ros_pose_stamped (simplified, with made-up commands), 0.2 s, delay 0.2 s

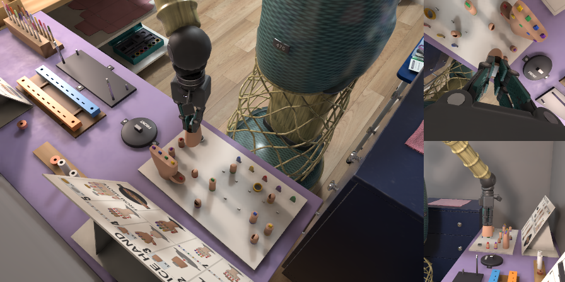R 588 -2 971, 0 0 -100, 40 -92 0, 11. Camera 952 375 1628, -44 -37 -82, -67 74 2
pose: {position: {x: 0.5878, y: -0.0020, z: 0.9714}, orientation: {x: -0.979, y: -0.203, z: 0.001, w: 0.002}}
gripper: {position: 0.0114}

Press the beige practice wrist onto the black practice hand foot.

pose: {position: {x: 0.6212, y: -0.0910, z: 0.9726}, orientation: {x: -0.869, y: -0.496, z: -0.001, w: 0.000}}
gripper: {position: 0.0000}
